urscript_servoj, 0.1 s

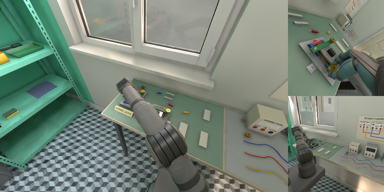R joints -69 49 -20 57 -11 102 134, 360 347 60, 0 1 -100, 14 -99 -1, 20, tips 13 23 105, 18 57 106, 3 54 105. Torso joints 441. Base. Head 26 45. Camera 11 196 593, 63 31 -71, 44 -90 0
servoj([-1.2036, 0.8511, -0.3497, 0.9917, -0.1858, 1.7869, 2.3439])
rq_move(191)
set_thumb([0.013, 0.023, 0.105])
set_index([0.018, 0.057, 0.106])
set_middle([0.003, 0.054, 0.105])
set_torso([0.441])
set_base([0.000, 0.000, 0.0000])
set_head([0.4587, 0.7940])

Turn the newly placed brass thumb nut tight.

servoj([-1.2894, 0.6721, -0.3295, 1.2863, -0.3793, 1.5006, 2.0820])
rq_move(184)
set_thumb([0.013, 0.021, 0.105])
set_index([0.019, 0.058, 0.106])
set_middle([0.003, 0.056, 0.105])
set_base([0.000, 0.000, -0.0001])
set_head([0.4568, 0.7938])
